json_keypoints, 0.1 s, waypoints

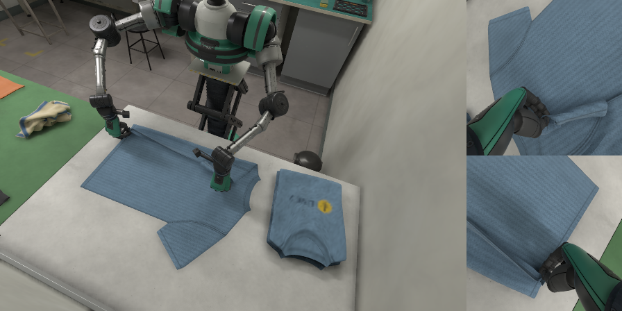R 453 -259 36, -64 0 -76, 76 0 -64, 0, tips 11 51 119, 18 54 125, 3 57 125, -12 51 122, -28 53 109. L 510 254 40, -62 0 -79, -79 0 62, 0, tips 13 -45 122, 18 -57 126, 3 -56 125, -12 -51 122, -28 -53 110. Base. Camera 943 418 856, -56 -16 -81, -37 92 7
{"right": {"points": [530.6, -258.8, 128.1, 445.6, -259.2, 42.7, 460.9, -259.2, 29.8], "thumb": [11.5, 50.9, 119.1], "index": [17.7, 54.1, 124.7], "middle": [3.1, 57.1, 125.2], "ring": [-12.4, 50.6, 121.9], "little": [-27.8, 52.6, 109.4]}, "left": {"points": [584.6, 253.9, 134.6, 502.4, 253.7, 46.5, 518.2, 253.7, 34.2], "thumb": [13.1, -44.7, 121.7], "index": [18.4, -57.3, 125.6], "middle": [3.4, -56.1, 124.5], "ring": [-12.3, -51.1, 121.7], "little": [-27.8, -52.9, 109.6]}, "base": [0.0, 0.0, 0.000]}

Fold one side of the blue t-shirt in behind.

{"right": {"points": [531.5, -259.4, 127.8, 446.7, -259.9, 42.3, 462.0, -259.9, 29.4], "thumb": [18.8, 69.8, 108.3], "index": [19.7, 36.5, 116.8], "middle": [4.7, 47.4, 120.3], "ring": [-12.4, 50.5, 121.9], "little": [-27.5, 54.2, 109.4]}, "left": {"points": [598.6, 254.2, 132.9, 514.4, 252.8, 46.8, 530.1, 252.7, 33.9], "thumb": [19.6, -70.4, 107.5], "index": [19.4, -37.6, 116.9], "middle": [4.1, -48.7, 121.2], "ring": [-12.3, -51.9, 121.7], "little": [-27.7, -53.8, 109.7]}, "base": [-0.3, 0.2, 0.001]}
